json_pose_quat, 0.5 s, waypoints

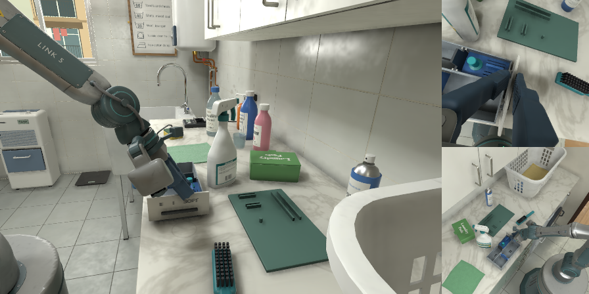R 416 213 77, 51 18 -84, 35 -94 2, 12. Base. Camera 561 -306 395, -11 93 -35, 99 13 2
{"arm": {"position": [0.416, 0.213, 0.077], "rotation": [0.043, -0.943, -0.174, -0.281], "gripper": 0.012}, "base": [0.000, 0.000, 0.000]}

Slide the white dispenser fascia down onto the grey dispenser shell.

{"arm": {"position": [0.398, 0.202, 0.164], "rotation": [0.043, -0.943, -0.174, -0.280]}}
